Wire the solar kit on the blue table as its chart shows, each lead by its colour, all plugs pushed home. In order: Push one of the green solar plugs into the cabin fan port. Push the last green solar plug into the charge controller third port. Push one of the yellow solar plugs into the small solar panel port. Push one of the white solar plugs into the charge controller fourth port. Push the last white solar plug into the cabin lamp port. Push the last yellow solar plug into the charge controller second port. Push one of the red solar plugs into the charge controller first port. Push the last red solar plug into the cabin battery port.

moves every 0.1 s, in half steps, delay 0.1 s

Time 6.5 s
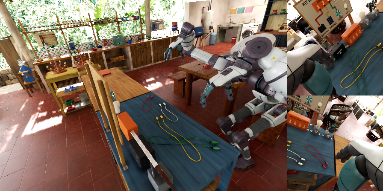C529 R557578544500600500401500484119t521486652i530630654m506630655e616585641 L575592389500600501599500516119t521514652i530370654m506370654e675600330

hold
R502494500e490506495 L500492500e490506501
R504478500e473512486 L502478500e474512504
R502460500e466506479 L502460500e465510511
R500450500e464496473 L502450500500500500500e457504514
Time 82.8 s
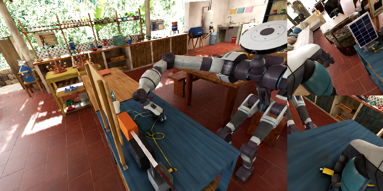C529 R508668453509599513578501438000t524545633i527572635m509554593e542582544 L601573318500600501588500548119t521514652i530370654m506370654e696601298

Rt500503500i501496500
Ri501496500
Rt500503500i500501500
Rt500501499i500499499
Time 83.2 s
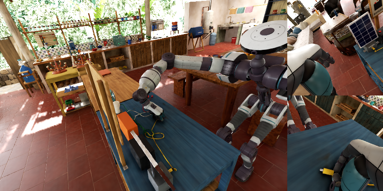C529 R508668453509599513578501438000t524546633i528569635m509554593e542582544 L601573318500600501588500548119t521514652i530370654m506370654e696601298

Rt500504498i500495498m500500497
Rt501506496i501492496m500499496
Rt501507496i501492496m500500496
Rm500500496
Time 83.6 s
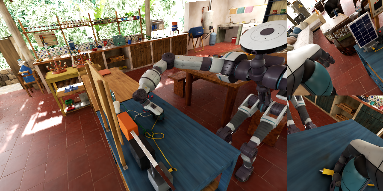C529 R508669453509599513578501438000t524547632i528568634m509554589e542582544 L601573318500600501588500548119t521514652i530370654m506370654e696601298

Rt501506498i501494498m500500496
Rt500503499i500497499m500500496
Rm500500496
Rm500500496
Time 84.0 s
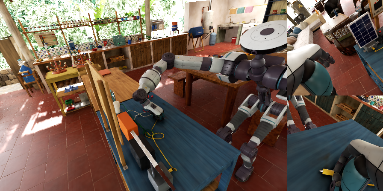C529 R508668453509599513578501438000t524547633i527568635m509554584e542582544 L601573318500600501588500548119t521514652i530370654m506370654e696601298

Rm500500496
Rm500501497
hold
R500494498
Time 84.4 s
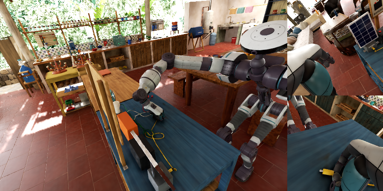C529 R508668453509599513578501438000t524547633i527568635m509555580e542582544 L601573318500600501588500548119t521514652i530370654m506370654e696601298

R498486498500498500500
R496468496500486498500
R493448493500472496500
R491436487500456496500
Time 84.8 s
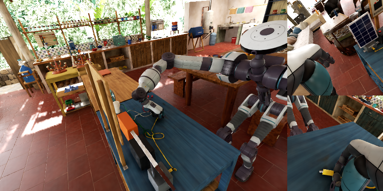C529 R507662452508599513584500446000t524547633i527568635m509555580e541580541 L601573318500600501588500548119t521514652i530370654m506370654e696601298

R489438483501440494500t501505498i501495498e487472419
R484452479503432494500
R484470479505430494500t501506497i501494497m500500499
R484486481505428494500t501508497i501493497
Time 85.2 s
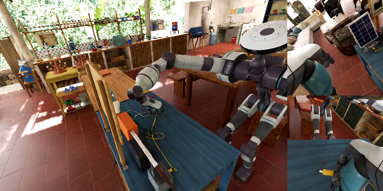C529 R504652449505598517599497489000t524547633i528567635m509555579e538576524 L601573318500600501588500548119t521514652i530370654m506370654e696601298

R485492483505428494500t501508496i501493496
R485496483508428495500t501505498i501495498m500500501
R485496483508430495500t501503499i501497499m500500503e505474419
R484496481508430495500m500499505e511454419
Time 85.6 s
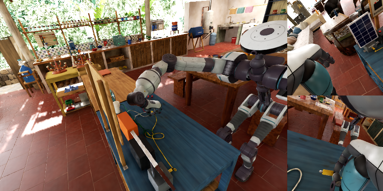C529 R500651446500598520592492539000t524547633i528567636m509555580e538575507 L601573318500600501588499548119t521514652i530370654m506370654e696601298

R484496481508428497500t501504498e514450425
R485502483508428499500m500500503e513460443
R483506485508428499500
R481508486508428499500
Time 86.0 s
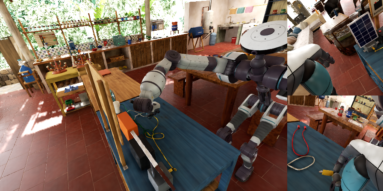C529 R496651442491597522561488578000t524547634i528567636m509555584e541567496 L601573318500600501588500548119t521514652i530370654m506370654e696601298

R483510485508428501500
R483510483508430501500m500499501
R483510483508430501500e510470499
R483516485508430501500e508472503
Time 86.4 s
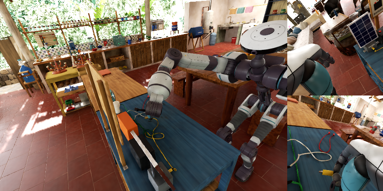C529 R492654439481596520515483597000t524547634i528567636m509554585e542563494 L601573318500600501588500548119t521514652i530370654m506370654e696601298

R481522486506432503500t500505498i500495498m500500499e505478512
R483526487504442504500e501488516
R489522491502458504500t501506497i501495497m500501498e501490514
R494514495500476502500t501507497i501494497
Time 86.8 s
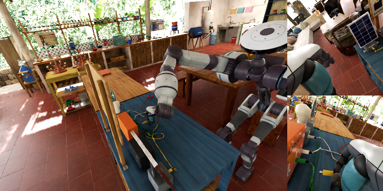C529 R488658436472595514476479595000t524547634i528567636m509554584e543560496 L601573318500600501588500548119t521514652i530370654m506370654e696601298

R498506498t501508496m500501498
Ri501493496m500500498
Rt501508496m500500498
Rt502509496i502492496m500500498
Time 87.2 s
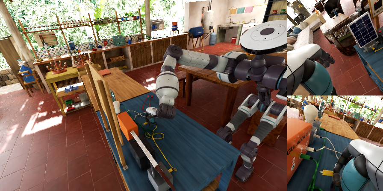C529 R488659436471595513472479594000t524547634i528567635m509555582e543559497 L601573318500600501588500548119t521514652i530370654m506370654e697601298

R494500497t501506497i501496498m500501497
R483502489500502502500t501505498
R470504480498504504500m500500499
R459504471496506504500
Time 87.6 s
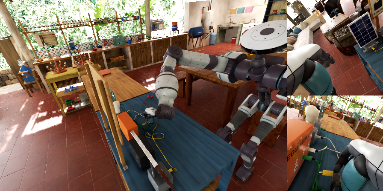C529 R485659434470595513474479594000t524547634i528567635m509556579e542561494 L601573318500600501588500548119t521514652i530370654m506370654e697601298

R457504469496506504500m500500501
R466504475498504504500m500500502
R479500484498502504500m500499503
Rm500499503
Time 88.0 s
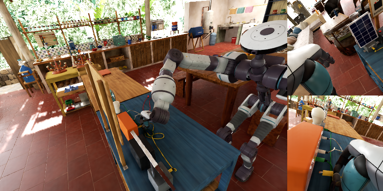C529 R477660428469594512477480595000t524547634i528567635m509555581e542565488 L601573318500600501588499548119t521514652i530370654m506370654e696601298

hold
R500500500
Rm500500499
R498500498500502502500
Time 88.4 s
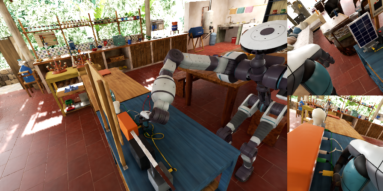C529 R477660428468594512477480595000t524547634i528567635m509555583e542565488 L601573318500600501588500548119t521514652i530370654m506370654e696601298

R494500497500506502500
R487500493498508502500
R485500489
R485500489
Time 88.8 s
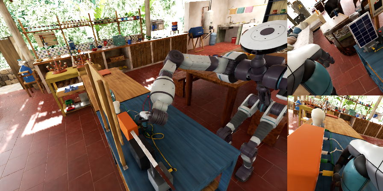C529 R475660427467594512482481596000t524547634i528567635m509555582e542567486 L601573318500600501588500548119t521514652i530370654m506370654e697601298

R487500489
R485500491
R481500490t502505497m500501498
R477502488t502506497i501494497
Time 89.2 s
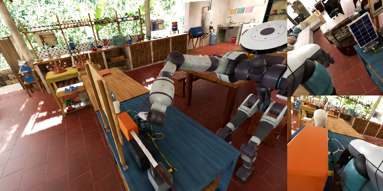C529 R473660425468594513482481596000t521548633i528568636m509555581e543568483 L602573318500600501588500548119t521514652i530370654m506370654e696601298

R481502490
Rt505506497i501492496
R492498495
Rt506506497i502491495
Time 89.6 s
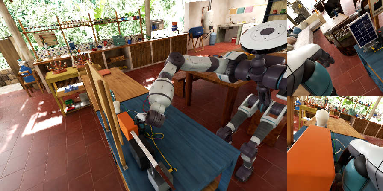C529 R472660425467594512482481596000t520549633i527569636m509556580e543569482 L601573318500600501588500548119t521514652i530370654m506370654e696601298

hold
R496500496t505500499i501498497m500499504
R500498498t504490500i499509499m500498509
R502498498t503484500i498516499m500499511
R502494498t503484501i498516500
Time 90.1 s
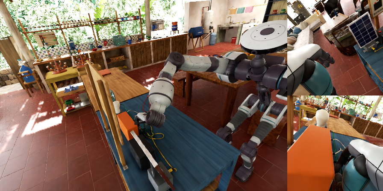C529 R472660425467594512482481596000t521544632i527573635m509554587e542568483 L601573318500600501588500548119t521514652i530370654m506370654e697601298

R504492502t502490501i499508500m500501504
R507484507500502500500t501496501
R512476523500510498500
R516470545498522498500
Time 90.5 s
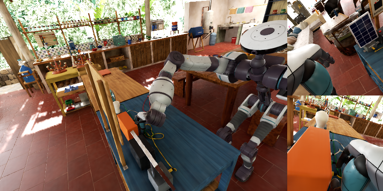C529 R473657425467594513483481597019t524531633i526585635m509555592e543566485 L601573318500600501588499548119t521514652i530370654m506370654e697601298

R520470575494540497500e496482547
R524474598492554497500
R527482612492562495500
R528488618490566495500
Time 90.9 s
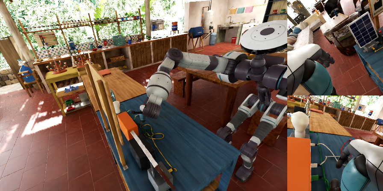C529 R478652442473595517512486598019t524531634i526585635m509555592e541564498 L601573318500600501588500548119t521514652i530370654m506370654e697601298

R526492620490570497500
R526494622490570497500e498508602
R528496624490570497500e505504608
R528498624490570499500
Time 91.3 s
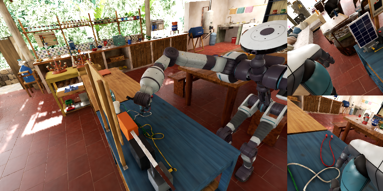C529 R484650467483597520557493582019t524531634i526585635m509555593e541565519 L601573318500600501588500548119t521514652i530370654m506370654e696601298

R528504624490568501500
R526506624490568503500
R526508624492568505500
R528512624492568505500e538516625
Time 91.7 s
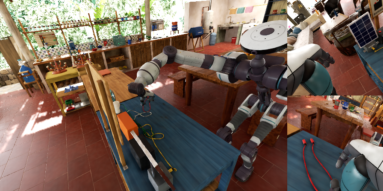C529 R489650492490598519589500545019t524531634i526585635m509555592e545568546 L601573318500600501588500548119t521514652i530370654m506370654e696601298

R528514622492568505500
R526514620493566507500
R526520616493560507500e559562630
R523522604495554506500e562576619
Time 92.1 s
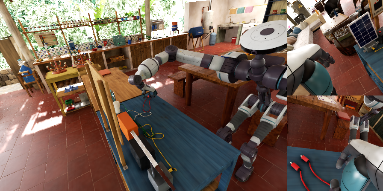C529 R495653518494598518600507499019t524531634i526585635m509555593e556575573 L601573318500600501588500548119t521514652i530370654m506370654e696601298

R517520581496540504500
R510512549498526502500
R506504520
hold
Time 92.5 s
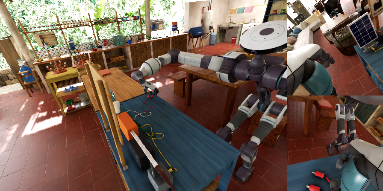C529 R498657533495599516596509473019t524531634i526585635m509555593e564583586 L601573318500600501588500548119t521514652i530370654m506370654e696601298

R500500500
hold
hold
R500502500
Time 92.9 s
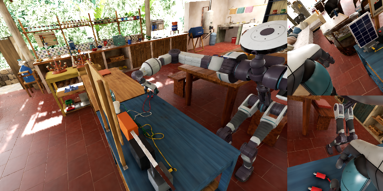C529 R498657533496599516596509473019t524531634i526585635m509555593e564583586 L601573318500600501588500548119t521514652i530370654m506370654e696601298

R500512504t500504499i500497500
R501522508t500505499i500495500
R503530512t500505500
R503532512500500502500i500495500
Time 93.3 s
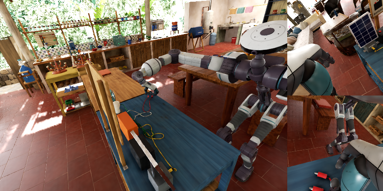C529 R498660534496599517596509473013t524534633i526581635m509555592e564584586 L601573318500600501588500548119t521514652i530370654m506370654e696601298

R503532512i500495500
R501530508t500501500i501495500
R500524504t500502500i501495500
R500518500t500503500i500495500
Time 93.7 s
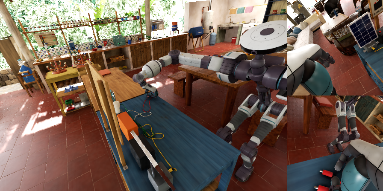C529 R499666536495598517596510473008t524537633i527576635m509555593e564587587 L601573318500600501588500548119t521514652i530370654m506370654e696601298

R500510500t500504500i500495500
Rt500504500i500495500
Rt500504500i500495501
Rt500504500i500495501
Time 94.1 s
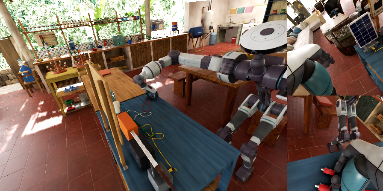C529 R499668536495598517596510473000t524541634i527569635m509555592e564587587 L601573318500600501588500548119t521514652i530370654m506370654e696601298

Rt500504500i500496500
Rt500500499i500499499
R500502500t501504498i501496498m500500499
Rt501507496i501493496m500499496
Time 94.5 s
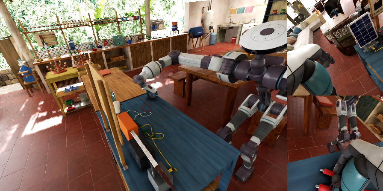C529 R499668536495598517596510473000t524543634i528566636m509555592e564587587 L601573318500600501588500548119t521514652i530370654m506370654e696601298

Rt501505498i501495498
Rm500500496
R500496500m500500496
R500488496m500500496
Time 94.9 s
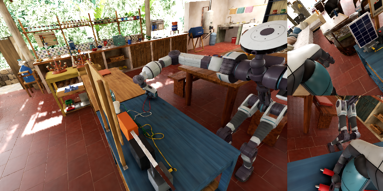C529 R499668536495598517596510473000t524543634i528565635m509554588e564587587 L601573318500600501588500548119t521514652i530370654m506370654e696601298

R499478490500496498500
R500462472500484498500m500500496
R498448448500470496500
R498440422501456494500t501506497m500500497
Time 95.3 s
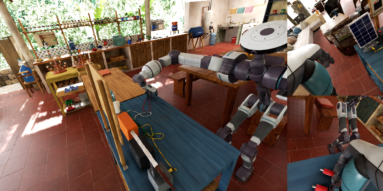C529 R499662532494599516598509480000t524543634i528565635m509554583e562584583 L601573318500600501588500548119t521514652i530370654m506370654e696601298

R496444404505448492500m500501498
R495460392507440491500t501507497i501495497m500501498e444460404
R495478386507434491500t501508497i501494497m500501498
R496490382507432491500t501509496
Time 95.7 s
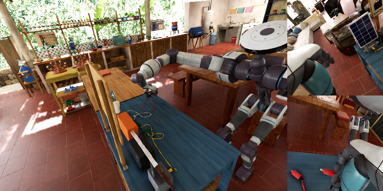C529 R498652512494598516598503520000t524544634i528564635m509555580e551577565 L601573318500600501588499548119t521514652i530370654m506370654e697600298

R496494380507432491500i501493497
R496496378507430493500t501506497i501496498m500500501e460468381
R496498378508430495500t501505498m500499503e468462378
R496498378510430497500m500499505e476468384
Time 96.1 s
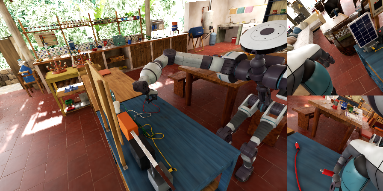C529 R497651486491598517575495565000t524544634i528564635m509555580e543571541 L601573318500600501588499548119t521514652i530370654m506370654e696601298

R494502380510432499500e481480387
R494508378510432499500e487482389
R494510378510430501500m500500502
R494512378510430501500
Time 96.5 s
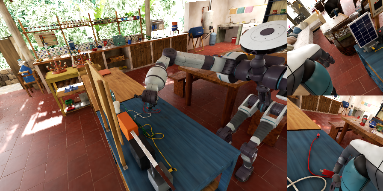C529 R496652461484597518534488593000t524544634i528564635m509554584e540567517 L601573318500600501588499548119t521514652i530370654m506370654e696601298

R494514380508432503500
R495520386506436503500
R494526398506442503500e506494427
R494524424504458504500
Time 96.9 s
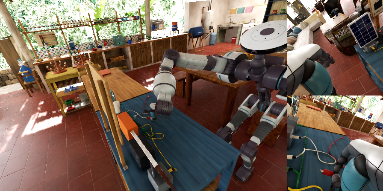C529 R495656436476596515488481597000t524544634i528564635m509554585e540567498 L601573318500600501588499548119t521514652i530370654m506370654e696601298

R496516450500474504500
R498508476498486504500
hold
hold
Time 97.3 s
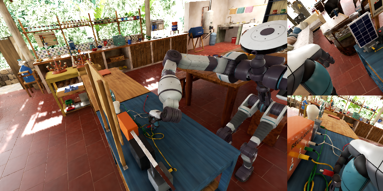C529 R494659426471595513471479593000t524544634i528564635m509554585e541567494 L601573318500600501588499548119t521514652i530370654m506370654e696601298

Rm500500499
Rm500500498
Rm500501497
hold
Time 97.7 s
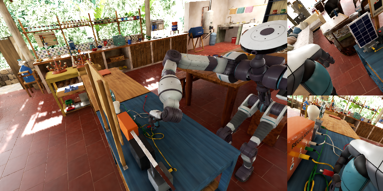C529 R494659427471595512471479593000t524544634i528564635m509555584e541567494 L601573318500600501588500548119t521514652i530370654m506370654e696601298

R498500500
R490500495502502498500
R477502486503502494500
R462504477505504492500
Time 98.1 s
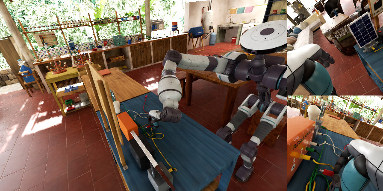C529 R492659425473595513472479593000t524544634i528564635m509555582e541568492 L601573318500600501588500548119t521514652i530370654m506370654e696601298

R451506470505504490500
R454504472505504490500m500500499
R464502479503502492500
R481500490502500498500m500499501
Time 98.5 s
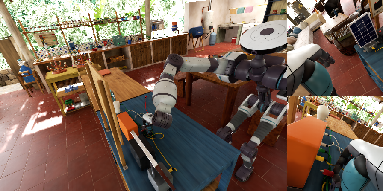C529 R483660420481597518473477593000t524544634i528564635m509555582e542573482 L601573318500600501588499548119t521514652i530370654m506370654e696601298

hold
Rm500500502
hold
Rm500500499
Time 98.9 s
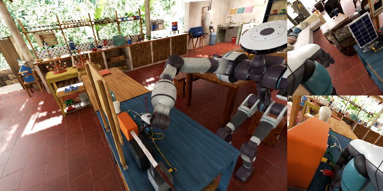C529 R482660420481596518472477593000t524544634i528564635m509555584e542573481 L601573318500600501588500548119t521514652i530370654m506370654e696601298

R494502495
R489502491
R487500489502498498500
R485500491
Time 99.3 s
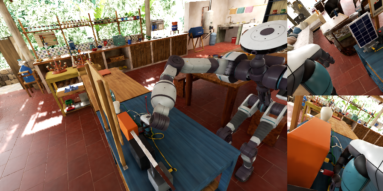C529 R480660418481596518472477593000t524544634i528564635m509555582e542574479 L601573318500600501588500548119t521514652i530370654m506370654e696601298

R485500491500500500500
R485500491
R483498487m500501499
R481500488t502506497i501495497
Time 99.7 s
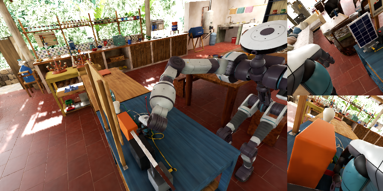C529 R478660417481596519472477593000t522545634i528565636m509555582e543576477 L601573318500600501588500548119t521514652i530370654m506370654e696601298

R483500489i501494497
Rt503506497i501493496m500500499
Rt503506497i501492496
hold
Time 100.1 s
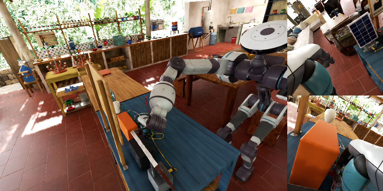C529 R477660416481596518472477593000t521546633i528566636m509555581e543576476 L601573318500600501588500548119t521514652i530370654m506370654e696601298

Rt504507497i502491496
R496502496t504502498i501497497m500499502
R500502498t503494500i499509499m500499507
R500500498t502486500i497517499m499499511
R500496500t502486502i497518501
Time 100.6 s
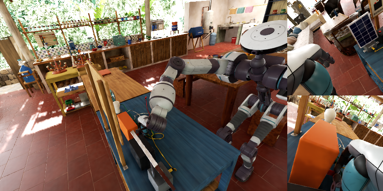C529 R477660416481596518472477593004t523540633i527575635m509554588e543576476 L601573318500600501588500548119t521514652i530370654m506370654e696601298

R504490502t501489502m500500505
R506484505t500496500
R514474523498508500500t500499499
R520468545498520500500
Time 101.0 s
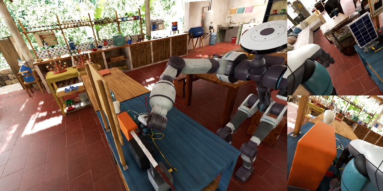C529 R479657418481596518474477594019t524531633i525586636m509554593e542573479 L601573318500600501588500548119t521514652i530370654m506370654e696601298

R524466574496536498500i500499500
R528470600494550499500e490478569
R524476618494562500500e496466575
R519482627494570500500e497476581
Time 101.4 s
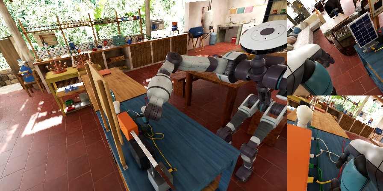C529 R484651437486597519506481598018t524531633i525585636m509554593e541568493 L601573318500600501588500548119t521514652i530370654m506370654e697601298

R515486629494574500500e497484587
R509492632492576501500e497488591
R505492630492576503500e500494596
R505496632494578502500e503506604
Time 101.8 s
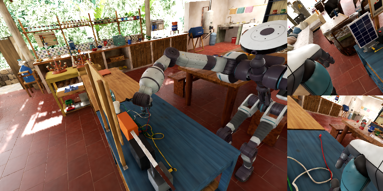C529 R486648464494598519555488582018t524531633i525585636m509554593e540565512 L601573318500600501588500548119t521514652i530370654m506370654e696601298

R505502632494578502500
R501506630496578504500
R497510631497576506500
R495514629499576506500e521520607
